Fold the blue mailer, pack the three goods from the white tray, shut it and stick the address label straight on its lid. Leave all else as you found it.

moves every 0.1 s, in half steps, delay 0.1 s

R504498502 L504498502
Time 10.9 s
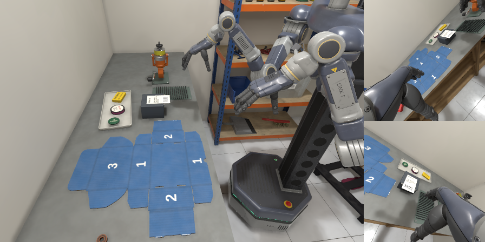C538 R517601478500600500401500517096t515488623i521606624m504606625r487607622l472604602e596605470 L557594381500600500599500483096t515512623i521394624m504394625r487393622l472396602e619603347

R504494502 L504494502
R502480501e500482500 L502480501e500482500
R502464501e500464500 L501464503e499466502
R504452502e498454499 L503452503e498454499
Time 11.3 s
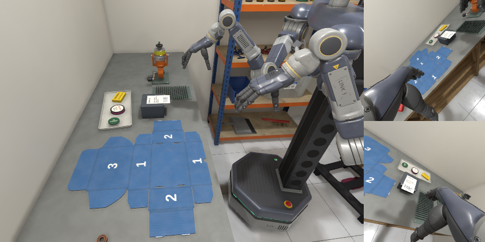C538 R517598478500600500401500517096t515488623i521606624m504606625r487607622l472604602e596603470 L557590381500600500599500483096t515512623i521394624m504394625r487393622l472396602e619601347

R503450503e496454498 L503448503e494454498
R501450503e496454500 L502450501e492458499
R502458501e500458500 L502458501e500462500
R502460501e500460500 L504460502e502462501
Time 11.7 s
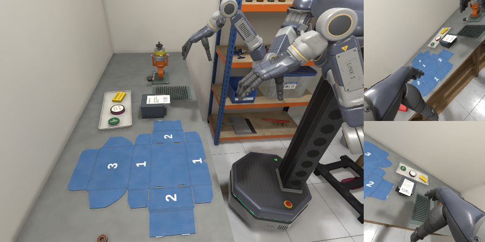C538 R517587478500600500401500517096t515488623i521606624m504606625r487607622l472604602e595592470 L557580381500600500599500483096t515512623i521394624m504394625r487393622l472396602e618590347

R504464502e502464501 L504464502e506464502
R504478502e506474502 L503476503e507476505
hold
hold
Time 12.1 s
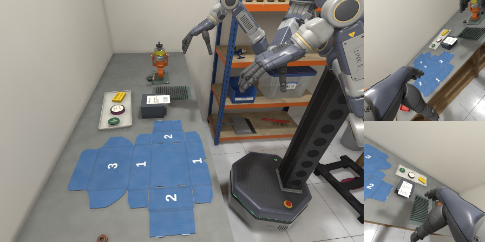C538 R517581478500600500401500517096t515488623i521606624m504606625r487607622l472604602e596585470 L557573382500600500599500483096t515512623i521394624m504394625r487393622l472396602e619583347

hold
hold
R503496503
B500501500
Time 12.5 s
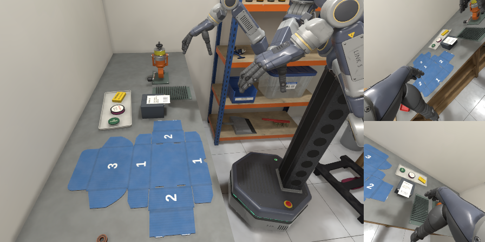C538 R517581478500600500401500517096t515488623i521606624m504606625r487607622l472604602e596585470 L557574382501600500599500483096t515512623i521394624m504394625r487393622l472396602e619583347

B501507501
B502515502
B504523503
B505530505
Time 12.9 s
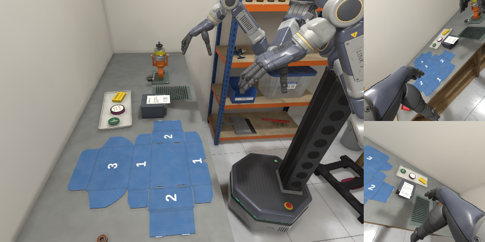C538 R516581475500600500401500517096t515488623i521606624m504606625r487607622l472604602e595585467 L556573378500600500599500483096t515512623i521394624m504394625r487393622l472396602e619583344

B506537506
B507542506
B508547507
B508551508
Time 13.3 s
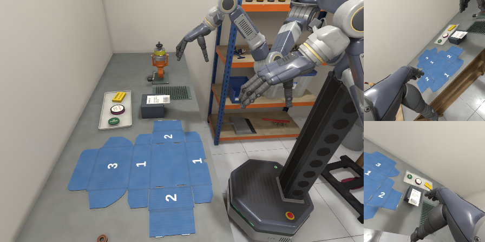C538 R509581455500600500401500515096t515488623i521606624m504606625r487607622l472604602e589585451 L552574359500600500599500485096t515512623i521394624m504394625r487393622l472396602e615583328

B508555508
B509557508
B509558509
B509557509
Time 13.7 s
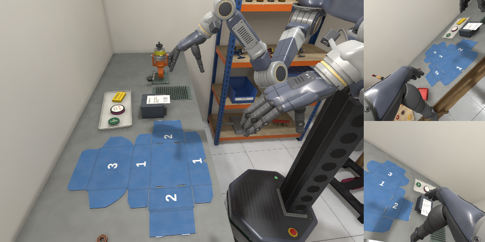C538 R502581427500600500401500512096t515488623i521606624m504606625r487607622l472604602e582585426 L546574332500600500599500488096t515512623i521394624m504394625r487393622l472396602e611583304

L503498503 B509556508
B508553507
B508550507
B507545507
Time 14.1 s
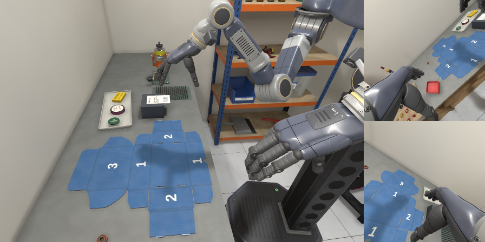C538 R495581399500600500400500510096t515488623i521606624m504606625r487607622l472604602e575585400 L542574306501600500600500490096t515512623i521394624m504394625r487393622l472396602e607583279

B506540506
B505534505
B505527504
B504519503
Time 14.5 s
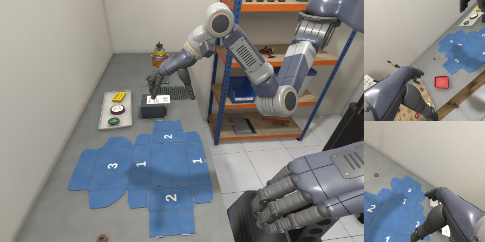C538 R491581380500600501400500508096t515488623i521606624m504606625r487607622l472604602e570585381 L539574287500600500600500492096t515512623i521394624m504394625r487393622l472396602e605583261

B502512502
hold
hold
hold
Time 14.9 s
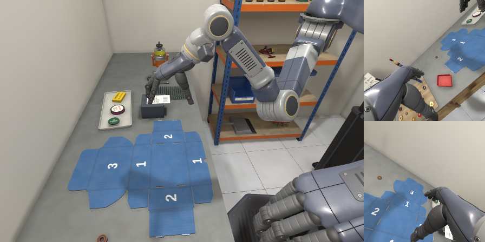C538 R489581375500600500400500508096t515488623i521606624m504606625r487607622l472604602e569585374 L538574283501600500600500492096t515512623i521394624m504394625r487393622l472396602e604583254

hold
hold
hold
hold
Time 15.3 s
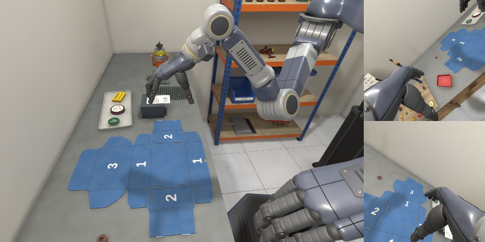C538 R489581376500600500400500508096t515488623i521606624m504606625r487607622l472604602e569585375 L539574283500600500600500492096t515512623i521394624m504394625r487393622l472396602e604583255

hold
hold
hold
hold
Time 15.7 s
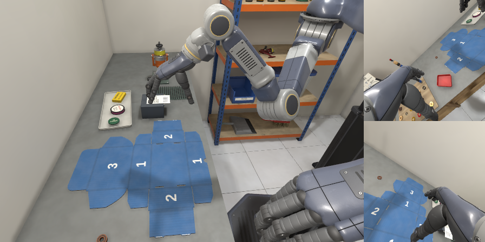C538 R489581376500600500400500508096t515488623i521606624m504606625r487607622l472604602e569585375 L539574283500600500600500492096t515512623i521394624m504394625r487393622l472396602e604583255

Li499500500m500508500r500502501
Li497500500m500530494r500525500l501510505
Li495500500m501552474r501555484l504540505
Li495500500m502550454r502558458l507562483
Lm502528458r502536448l506550456
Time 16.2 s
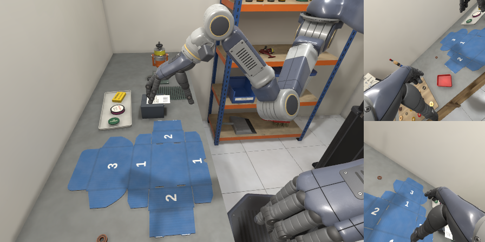C538 R489581376500600500400500508096t515488623i521606624m504606625r487607622l472604602e569585375 L539574283500600500600500492085t515512623i518395624m504429616r488424620l473412609e604583255

Lm501508477r501511464l503522457
Lm500501493r501501485l500501478
Lr501500496l500499494
Lm500500499l501500498
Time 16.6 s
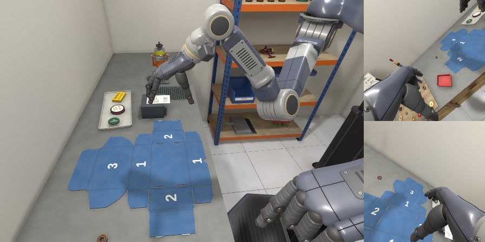C538 R489581376500600500400500508096t515488623i521606624m504606625r487607622l472604602e569585375 L539574283500600500600500492072t515512623i515395624m506456575r490460568l479462564e604583255

Lr500500499l501500498
Ri499500500m500491500r500498500
Ri497500500m500470494r500475500l501490505 Ll500500498
Ri495500500m501448474r501445484l504460505
Ri495500500m502451454r502442458l507438483 Ll500500499
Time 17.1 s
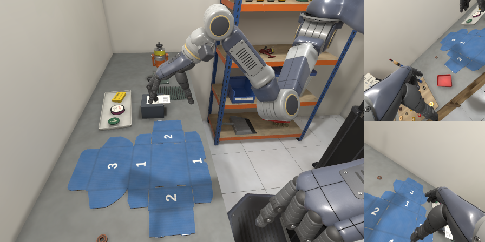C538 R489581376500600500400500508091t515488623i519606624m504583622r487589622l473597606e569585375 L539574283500600500600500492072t515512623i515395624m506456574r490460566l479461561e604583255

Rm502472458r502464448l506450456
Rr501489468l503478457
Rl500499478
Rr501500498l500501494
